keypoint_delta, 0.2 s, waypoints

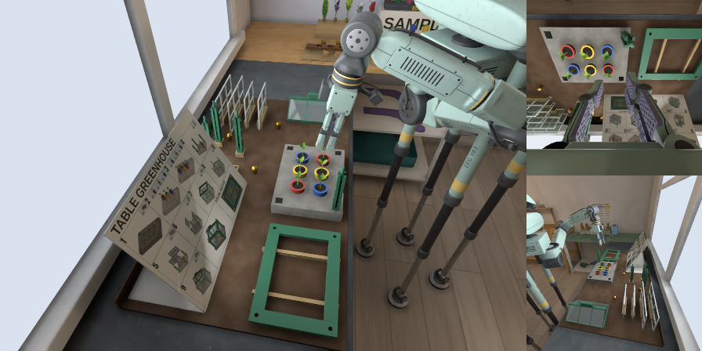R 143 485 641, -15 99 3, -19 0 -98, 36. Base. Camera 750, -2 69 72, 100 2 0

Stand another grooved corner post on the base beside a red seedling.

R457502540505500500505500500 B500500500
